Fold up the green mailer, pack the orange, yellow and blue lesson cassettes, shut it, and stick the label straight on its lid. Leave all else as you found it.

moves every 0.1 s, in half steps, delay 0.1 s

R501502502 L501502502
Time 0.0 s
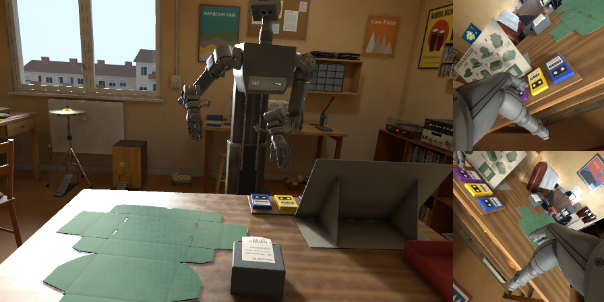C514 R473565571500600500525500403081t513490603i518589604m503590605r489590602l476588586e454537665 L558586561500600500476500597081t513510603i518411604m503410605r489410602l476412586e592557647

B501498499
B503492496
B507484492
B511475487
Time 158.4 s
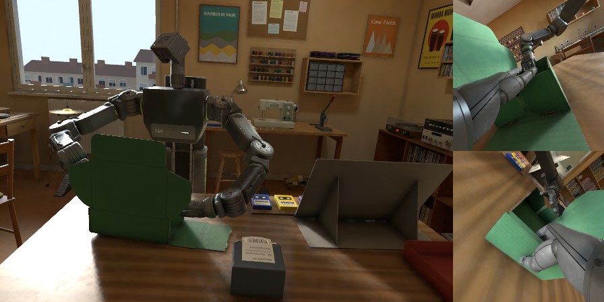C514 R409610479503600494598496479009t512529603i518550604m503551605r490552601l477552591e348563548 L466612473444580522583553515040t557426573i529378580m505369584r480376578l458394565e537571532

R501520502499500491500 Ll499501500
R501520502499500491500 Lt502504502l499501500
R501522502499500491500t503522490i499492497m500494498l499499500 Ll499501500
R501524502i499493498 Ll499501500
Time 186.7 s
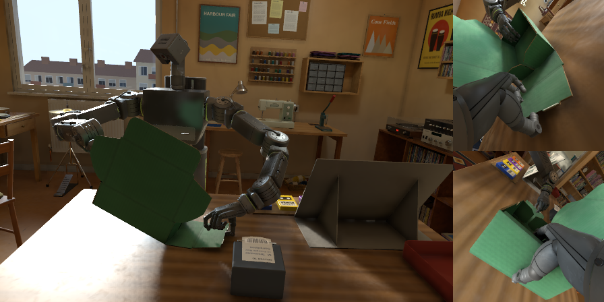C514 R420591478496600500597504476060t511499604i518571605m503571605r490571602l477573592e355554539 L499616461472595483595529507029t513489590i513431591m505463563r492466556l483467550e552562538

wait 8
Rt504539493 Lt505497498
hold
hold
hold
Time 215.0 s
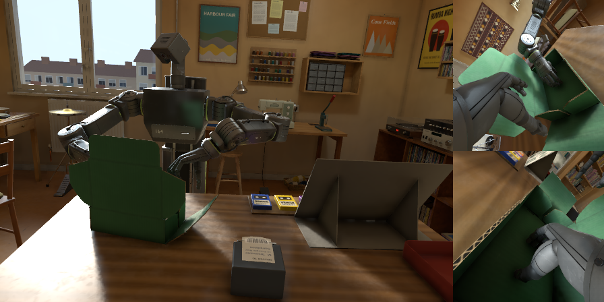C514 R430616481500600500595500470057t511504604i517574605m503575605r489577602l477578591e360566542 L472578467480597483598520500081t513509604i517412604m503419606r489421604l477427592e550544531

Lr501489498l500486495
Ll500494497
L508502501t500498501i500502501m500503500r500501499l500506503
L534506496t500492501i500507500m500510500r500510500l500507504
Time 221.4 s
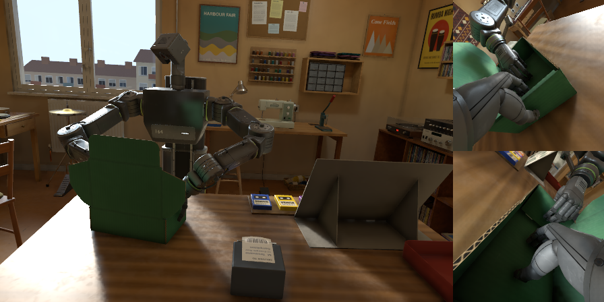C514 R430616481500600500595500470057t511504604i517574605m503575605r489577602l477578591e359566541 L465608470494600496598505481029t513480604i517440605m503438605r490439602l477441592e536552523

Lt500490498i500507499
Lt501488498i500507499m500504500r500502500
Lt501487497i500508498m500504499r500501500l500501500
Lt501486496i500508498m500504499l500502500
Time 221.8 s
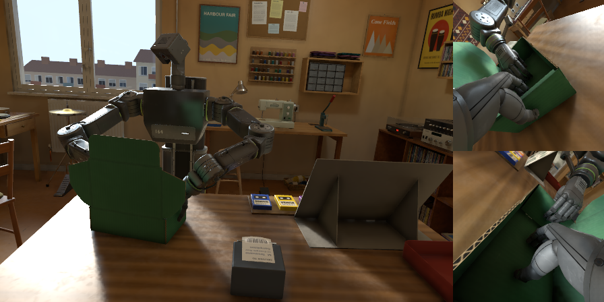C514 R430616481500600500595500470057t511504604i517574605m503575605r489577602l477578591e359566541 L465608470494600496598505481024t512478604i517443605m503441605r490442602l477443592e536552523

Lt501485496i500508498m500505499r500501500
Lt501489498i500505499m500502500
Lt500493499i500502500
Lt500496499i500500501m500499500
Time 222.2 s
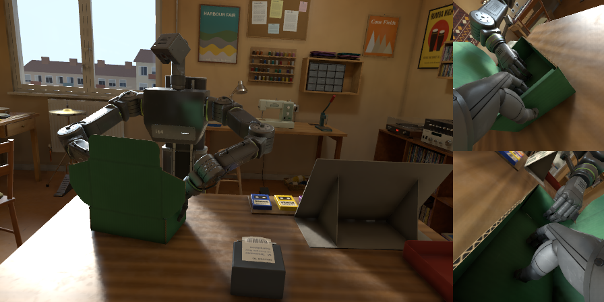C514 R430616481500600500595500470057t511504604i517573605m503574605r489577602l477578591e359566541 L465608470494600496598505481020t512477604i518445604m503444604r490443602l476445592e536552523

L500504503t501488497i500504499m500501500r500501500
L501506502t502478493i500510497m500505499r500502500
L504510502t502477492i500511496m500505498
L504510502t502475491i499512497m500506498r500502500l500503500
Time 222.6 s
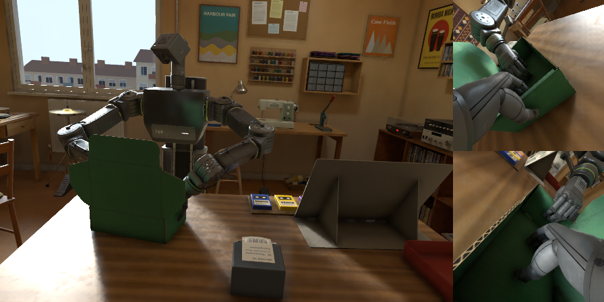C514 R430616481500600500595500470057t511504604i517573605m503574605r489577602l477578591e359566541 L465609470494600496598505481018t512476604i518446605m503444605r490444602l476445592e536553523

L504510502t503475490i499512496m501507498r500503499
L506510501t503475490i499513496
L507510500t503474489i500514495
L508508501501500502500t503473489i499515495m500508497l501502500
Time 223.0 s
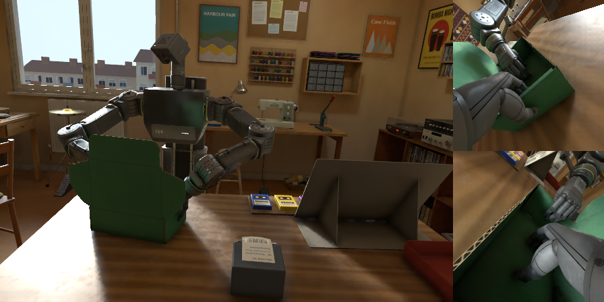C514 R430616481500600500595500470057t511504604i517574605m503575605r489577602l477578591e359566541 L466609470494600496598506481017t512475603i518445605m504444605r490444602l476447592e536553523

L508508501501500504500
L508506501502500506500
hold
hold
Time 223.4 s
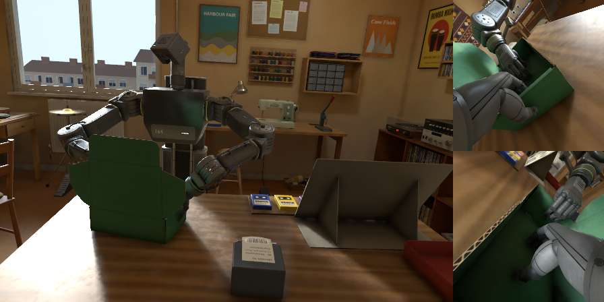C514 R430616481500600500595500470057t511504604i517574605m503575605r489577602l477578591e359566541 L466609470492600496598507480016t512474603i517445605m503444605r490444602l477447592e537553524

hold
L503502500t504474489i500516494r500504499l500503499
L501498502499498498500
L501496502499498496500
L503494500498498494500
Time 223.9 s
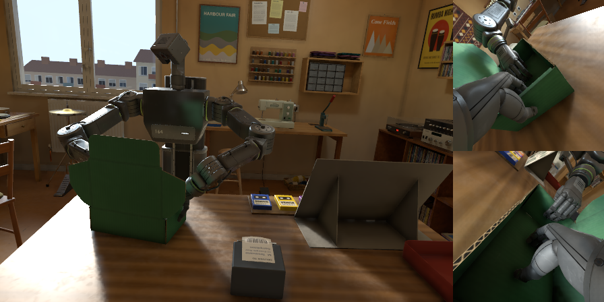C514 R430616481500600500595500470057t511504604i518574605m503575605r489577602l477578591e359566541 L466609470491600497598508480016t512474603i517446605m503445605r489444602l476447592e537553524

L503492500498500494500
hold
L504492502498498497500
L504492502499498498500
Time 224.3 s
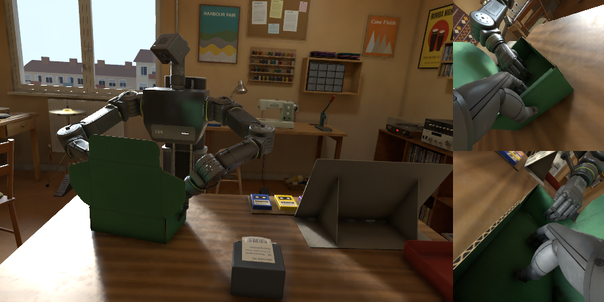C514 R430616481501600500595499470058t511504604i518574605m503575605r489577602l477578591e359566541 L466608470495600496598504480016t512473604i517446605m503444605r489445602l476447592e536552524

hold
hold
hold
L503498500501500509500
L503500500502500516500
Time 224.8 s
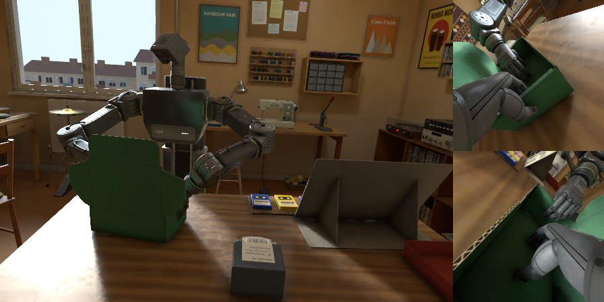C514 R430616481501600500595499470058t511504604i518574605m503575605r489577602l477578591e359566541 L466608470496600496598503480016t512473604i517446605m503444605r489445602l476447592e537552524

L504500499505500524500
L506500501504500527500
L507500500505500528500
L508500501504500527500
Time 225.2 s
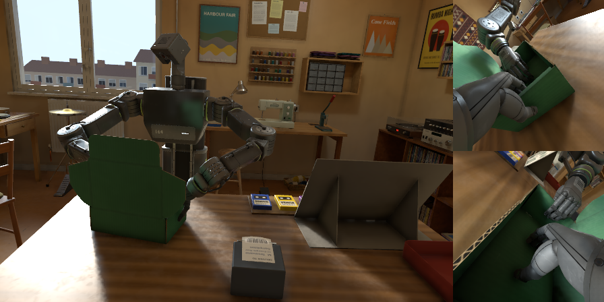C514 R431616481501600500595499470058t511504604i518574605m503575605r489577602l477578591e359566541 L466608470483599498597516480014t512473603i517447604m503446604r489446601l476447592e538556525

L507500503503500522500t503475489i500513496r501503499
L506500501503500518500l500504499
Lt503477490i500511496m500505498r500503499
hold
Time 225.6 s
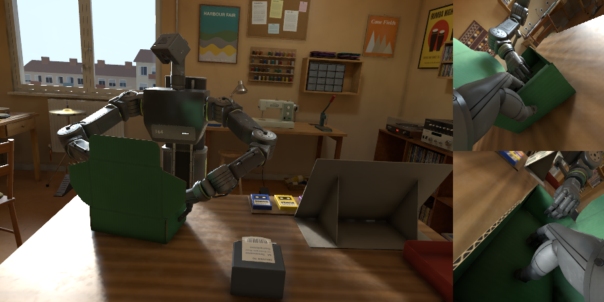C514 R431616481500600500595500470058t511504604i518574605m503575605r489577602l477578591e359566541 L467608470472596500594527480011t512471603i517449605m503448604r490446601l476446592e538559526

hold
hold
hold
hold
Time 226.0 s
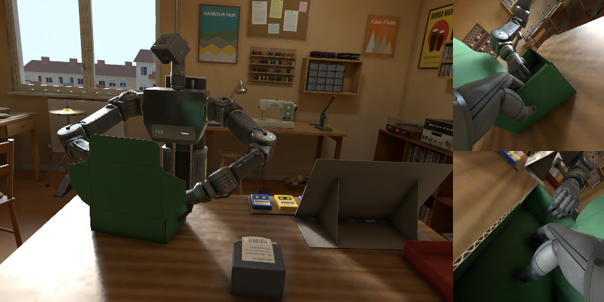C514 R431616481500600500595500470058t511504604i518574605m503575605r489577602l477578591e359566541 L467608470471596501594529480010t512471603i517450604m503448604r489447601l476446592e538560526

L500504503499498498500
L498510504498498494500t502478490r501503499
L498518504499498491500
L498524504
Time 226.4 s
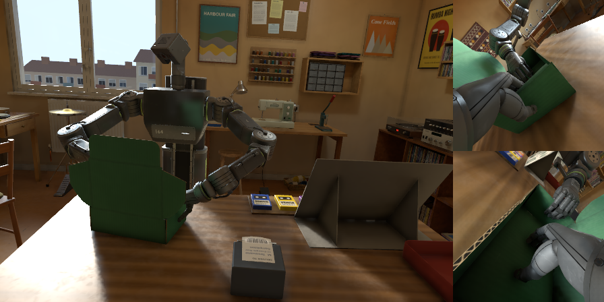C514 R430616481500600500595500470058t511504604i517574605m503575605r489577602l477578591e359566541 L467609470473596500594527480010t512471603i517450604m503448604r490447601l476446592e538560526

L498530504501500494500m500503499l501504499
L500536503501500494500
L500540503t504476489i500511496m500504499r500501500l501502500
L500544503e477510492
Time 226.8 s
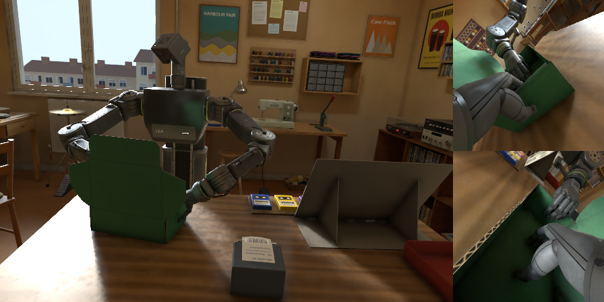C514 R430616481500600499595500470058t510505604i517574605m503575605r489577602l477578591e360566541 L467609470476597499595523480009t512470602i517449604m503448604r490447601l476446592e537559526

L498548504
L498548504
hold
hold
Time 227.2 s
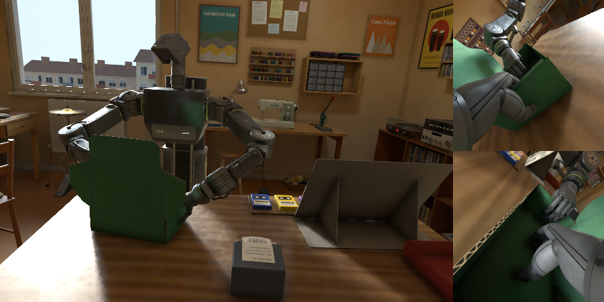C514 R430616481500600499595500470058t510505604i517574605m503575605r489577602l477578591e360566541 L467611470476597498595523480010t512469602i518448604m503447604r490446601l477445592e537559525

hold
L496522505501498492500t503483493i499510496m501504498r500502500l500503499
L495508503500498486500t502488496i499507498m501503499r500501500l500502500
L493504505498498477500t501496499i500502500m500501500l500501500
L491506504496498471500t500501500i500499500m499499500r500499500l500499500
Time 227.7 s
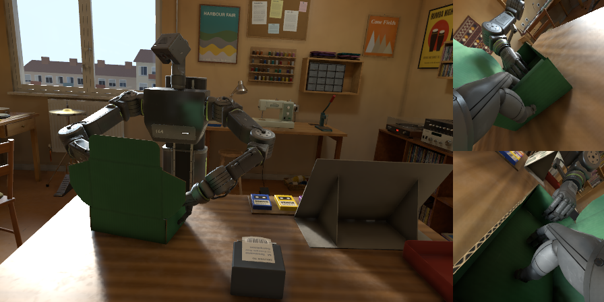C514 R431616481500600500595500470058t511504604i517574605m503575605r489577602l477578591e360566541 L467611470479598498596520480010t512470602i518448604m503447604r490446602l477445592e537558525

L489512505494498465500t500499499
L490518507495498462500t501500501i500501500m500499501r499501501l500503500
L495516506495498469500t502486497i500507498m501503500r500505501l500504500
L501512504t504474491i499513496m501506498
